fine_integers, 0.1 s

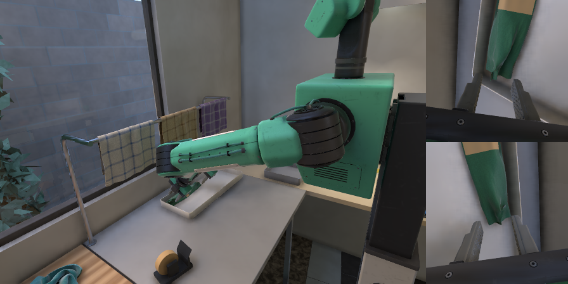R 755 -146 72, 57 -1 -82, 82 2 57, 41. L 757 67 72, 57 0 -82, -82 -1 -57, 42. Base. Camera -40 773 730, 56 -75 -34, -81 -58 -5
75495,-14550,7174,18602,18885,5692,4146,75702,6691,7250,-18787,18672,-5888,4160,0,0,0

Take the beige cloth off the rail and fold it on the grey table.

73935,-13665,8155,18412,18661,6014,4496,74188,6585,8333,-18561,18481,-6116,4510,-5,-3,4
